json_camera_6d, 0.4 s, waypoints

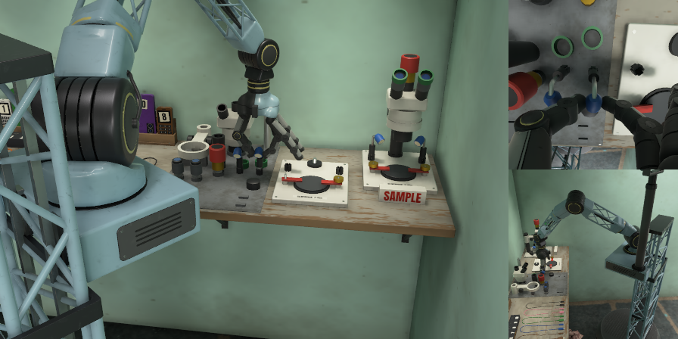R 12 -53 1588, 0 90 43, 99 7 -15, 18, tips 0 -22 175, 30 114 166, 0 20 177, -30 116 164. Base. Camera 717, -1 -90 -43
{"arm": {"position": [0.012, -0.053, 1.588], "rotation": [0.169, -0.421, 0.891, 0.986, 0.071, -0.153], "gripper": 0.018, "thumb": [0.000, -0.022, 0.175], "index": [0.030, 0.114, 0.166], "middle": [0.000, 0.020, 0.177], "ring": [-0.030, 0.116, 0.164]}, "base": [0.000, 0.000, 0.000]}

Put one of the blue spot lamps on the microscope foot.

{"arm": {"position": [0.058, -0.092, 1.566], "rotation": [0.310, -0.399, 0.863, 0.951, 0.125, -0.284], "gripper": 0.003, "thumb": [0.000, -0.012, 0.171], "index": [0.030, 0.105, 0.172], "middle": [0.000, 0.004, 0.171], "ring": [-0.030, 0.104, 0.172]}, "base": [0.000, 0.000, 0.000]}
